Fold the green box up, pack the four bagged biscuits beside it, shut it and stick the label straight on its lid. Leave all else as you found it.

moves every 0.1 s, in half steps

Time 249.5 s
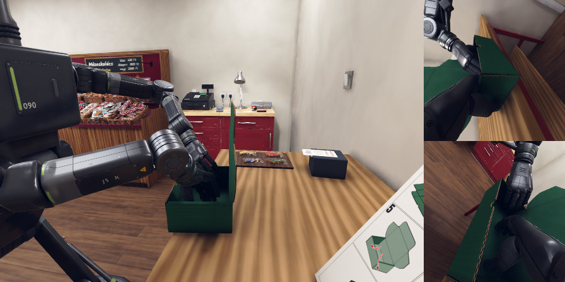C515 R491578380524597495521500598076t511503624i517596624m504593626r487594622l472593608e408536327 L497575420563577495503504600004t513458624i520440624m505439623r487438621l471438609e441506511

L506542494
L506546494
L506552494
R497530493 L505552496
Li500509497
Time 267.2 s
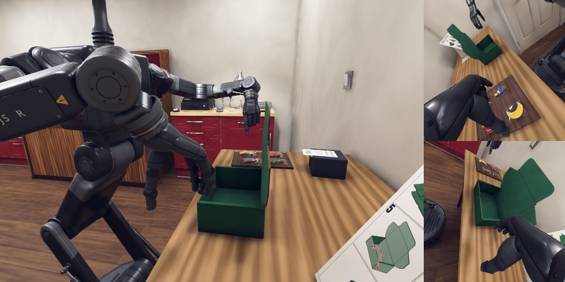C515 R482545341496600496571506570084t515497624i521596626m504597625r487596622l473594607e395515315 L537549497500600500515500599072t515512623i515395624m506457574r490460566l479461560e480509561

hold
hold
hold
hold
hold
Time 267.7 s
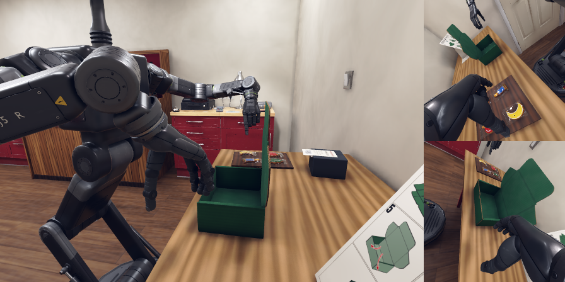C515 R483545341496600496571506570084t515497624i521596626m504597625r487596622l473594607e396515315 L538549497500600500515500599072t515512623i515395624m506457574r490460566l479461560e480509560

hold
L497518501t500499500i500501500
L498540503t500494502i500506502
L498556506t500489501i500511501
L500554507t500487501i500509501
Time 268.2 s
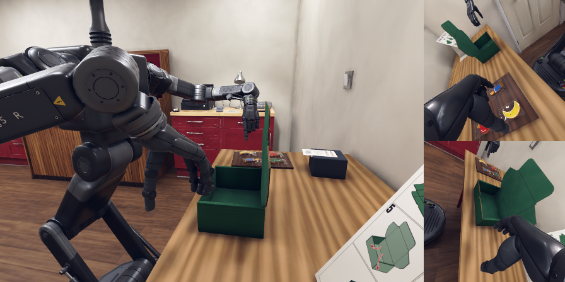C515 R483545341496600496571506570084t515497624i521596626m504597625r487596622l473594607e396515315 L537557498500600500515500599059t515504625i515404626m506457574r490460566l479461560e479511560

L500554507t500490500
L498554506t500497500i500504500
L498554503t500499500
L499550504t500493501i500510501m500500498r500500498l500500498
L499532504t500499500i500501500m500500499r500501500l501500500
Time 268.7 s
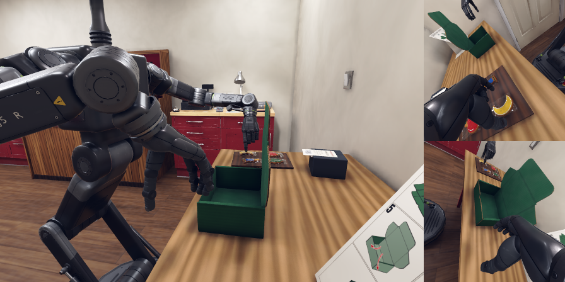C515 R483545341496600496571506570084t515497624i521596626m504597625r487596622l473594607e396515315 L537570499500600500515500599045t515495625i515412626m506456573r490460565l479461559e478516560

Lt500493500i500506500m500500499r500500499l500500499
Lt500503499i500497499m500500501r500500501l500500501
hold
Li500496500
L502506501t500499497i500504492
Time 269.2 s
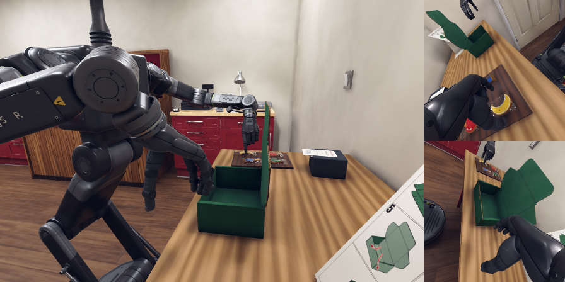C515 R482545341496600496571506570084t515497624i521596626m504597625r487596622l473594607e396515315 L537571499500600500515500599048t515497624i515410625m506456574r490460566l478461560e478516559

L505518503t500495492
L507528504i500504492
L507528504500498500500t500497493i500503492
L503526502t500495491i500504492
L499520502t500494491i500504492
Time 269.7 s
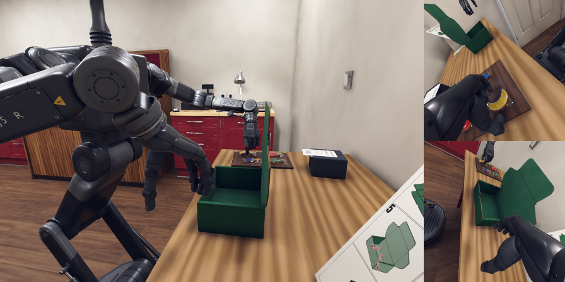C515 R483545341496600496571506570084t515497624i521596626m504597625r487596622l473594607e396515315 L539577500500600500514500599037t515490614i515419612m506456574r490460566l478461560e478518558

L497518501t501494493i501505496
L500518500t501495496i501505498
L500514500t501495498i501505499
Lt501495499i501505500
Lt499498500i500502500
L498500499t500496500i501505499m500500498r500499498l501500498
Lt500495499m500500497r500500497
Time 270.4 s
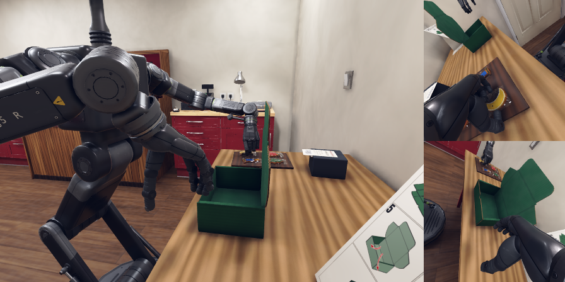C515 R482545341496600496571506570084t515497624i521596626m504597625r487596622l473594607e396515315 L539580500500600500514500599027t516483607i516424608m506456574r490460566l479461559e478520557

Lm500500497l501500497
L500502500m500500497r500500497
L500506500m500500497r500500497l501500497
L498500499
L497490501m500500497r500500497l500500498
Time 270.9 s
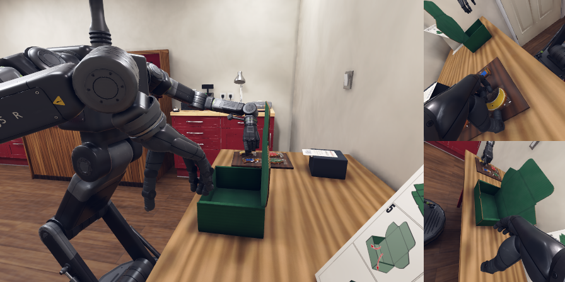C515 R482545341496600496571506570084t515497624i521596626m504597625r487596622l473594607e396515315 L539580500500600500514500599027t517482607i517424608m506456568r490460561l479461555e478520557

L500474500m500500497l500500498
L500458500
L500446500m500500497r500499498l500499498
L497436501e502472511
L500444500e504474508
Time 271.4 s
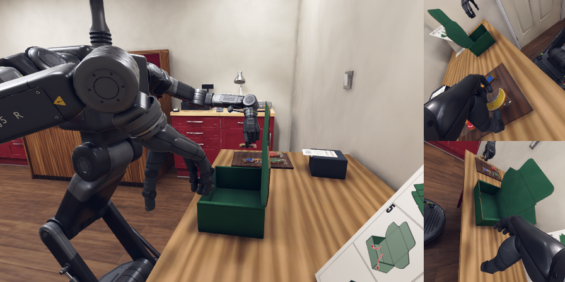C515 R483545341496600496571506570084t515497624i521596626m504597625r487596622l473594607e396515315 L539569500501600500514500599027t517482607i517424608m506456564r490459558l479460552e478516559

L500466500t500496499m500499498r499499499l500499499
hold
hold
Lr500499499l500499499
L496494492
L482468455
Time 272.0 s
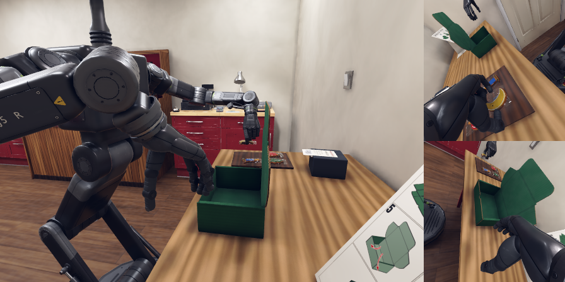C515 R483545341496600496571506570084t515497624i521596626m504597625r487596622l473594607e396515315 L538566499500600500514500599028t517482607i517424608m506455562r490458556l478458551e479514560

L466440413500498500500
L458430386
L457438376500496500500
L461460364
L466480353499496502500
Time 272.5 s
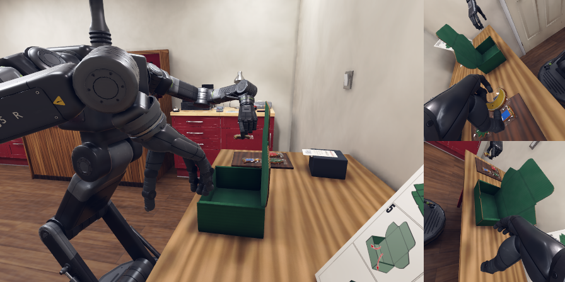C515 R482545341496600496571506570084t515497624i521596626m504597625r487596622l473594607e396515315 L530553473500600500512500599028t517482607i517424608m506455562r490458556l478458551e485516553

L468496349499496502500e557532413
L467500346e558528402
L467500346500496500500
L468498349
L467496351498496499500
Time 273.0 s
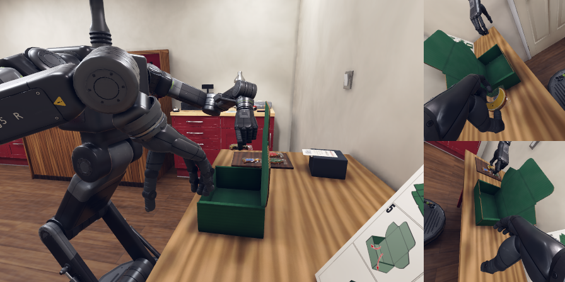C515 R483545341496600496571506570084t515497624i521596626m504597625r487596622l473594607e396515315 L522553432499600501509499600028t517482607i517424608m506455562r490458556l478458551e499523528

L467496351498496499500
L467496351498496499500
L468496349498496499500
L467494344498496499500
L468498349
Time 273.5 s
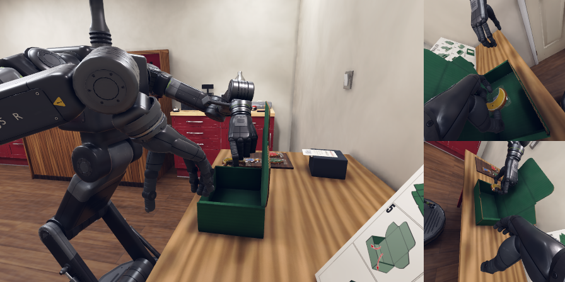C515 R483545341496600496571506570084t515497624i521596626m504597625r487596622l473594607e396515315 L514552393499600501506499600028t517482607i517424608m506455562r490458556l478458551e504524494

L473520381498498499500
L483550424498498499500
L494582470
L499598497e478538500
L500604507
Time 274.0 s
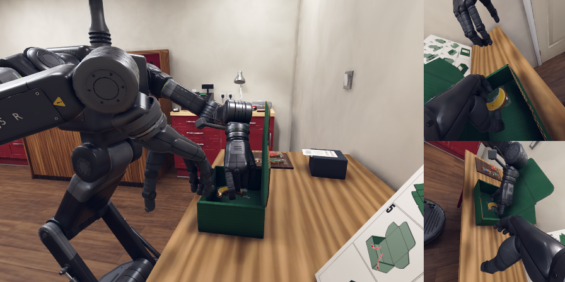C515 R483545341496600496571506570084t515497624i521596626m504597625r487596622l473594607e396515315 L511569379499600501505499600028t517482607i517424608m506455562r490458556l478458551e500528478

L500594507
L498570503
L499542502
L501516503
hold
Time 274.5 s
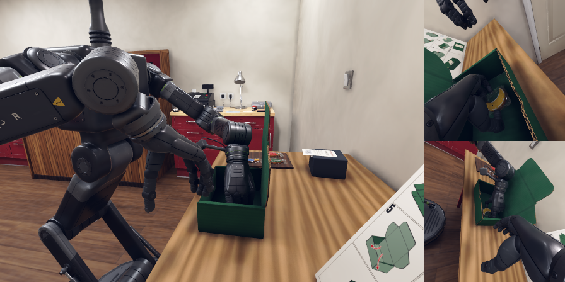C515 R482545341496600496571506570084t515497624i521596626m504597625r487596622l473594607e396515315 L511582379500600500505500600027t517482607i517424608m506455562r490458556l478458551e496534479

L499500504
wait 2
L499496502t500498500i500503499
L499492502t500500501i500501500
L499488502t500501500i500499500
L499486504t499502500i500498500
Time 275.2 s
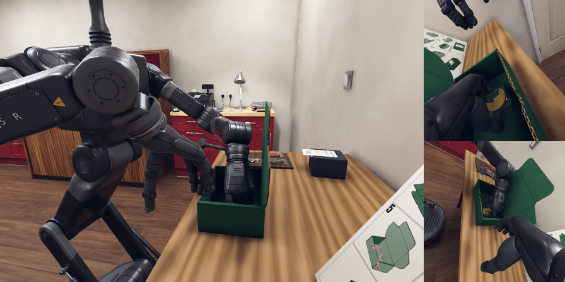C515 R483545341496600496571506570084t515497624i521596626m504597625r487596622l473594607e396515315 L511581379500600500505500600029t517483608i517423608m506455562r490458556l478458551e496534479

L499484504t500502501i500497501
L499472502t499504504i499496504m500500502r500501501l500501501
L498432499t499508510i499491512m500501506r500503503l500500503
L499394497t499510514i499490516m500502507r500501506l500501503
L500378500500498500500t501508512m500501507r500501505l501502506
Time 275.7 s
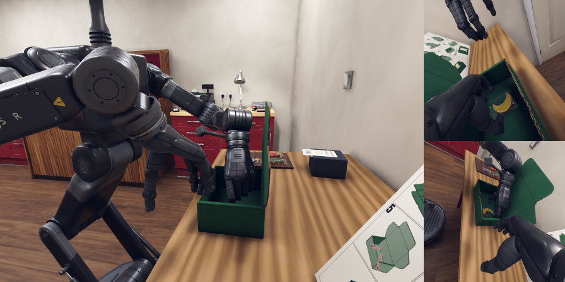C515 R483545341496600496571506570084t515497624i521596626m504597625r487596622l473594607e396515315 L511572379500600500505500600039t515490615i515415617m506456566r490460558l478458553e499530479

L502388511t502505507m500500506l501501503
L513428564500496500500t501501503r500500502l500500503e527472554
L523468621t500501501r500500502l500500502
L532496658500496500500t498500500m500500501r500500502
L532502665500496500500r500500502
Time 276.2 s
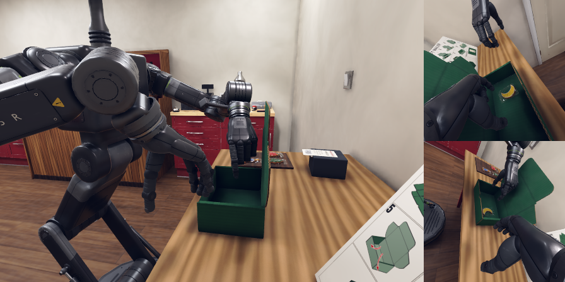C515 R483545341496600496571506570084t515497624i521596626m504597625r487596622l473594607e396515315 L515554397500600500502500600048t516496625i515410625m506457574r490460564l478460558e504525496

L530502661502496501500r500500502
L528500657502496501500l501501501
L531502652502496501500
L537506651500496500500
L545516645502496501500
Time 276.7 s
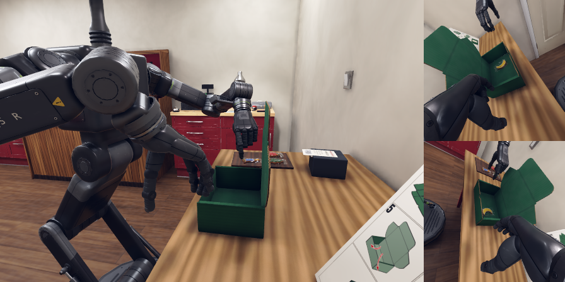C515 R482545341496600496571506570084t515497624i521596626m504597625r487596622l473594607e396515315 L523554435500600500498500600048t515496624i515410625m506457574r490460566l479461559e498524530

L552524635502496501500
L560530633502496501500
L563532633500496500500e460476572
L560534626500496500500
L553538612
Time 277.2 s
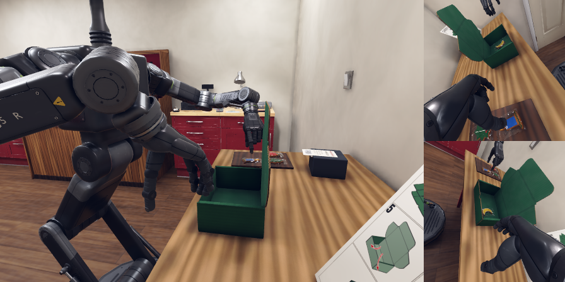C515 R483545341496600496571506570084t515497624i521596626m504597625r487596622l473594607e396515315 L537561468500600500495500600048t515496624i515410625m506457574r490460566l479461559e487519549

L529550565
L508556517
L494540491
L496516492
hold
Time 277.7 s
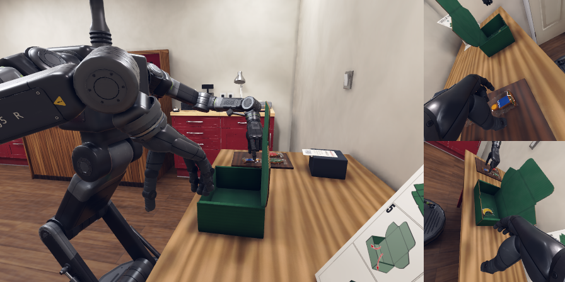C515 R483545341496600496571506570084t515497624i521596626m504597625r487596622l473594607e396515315 L540571475500600500495500600048t515496624i515410625m506457574r490460566l479461559e485522550

hold
L499498502
hold
L500500500t501499499i500502496
L503512499t500496493i500504492
L507524500t500496492i500504492
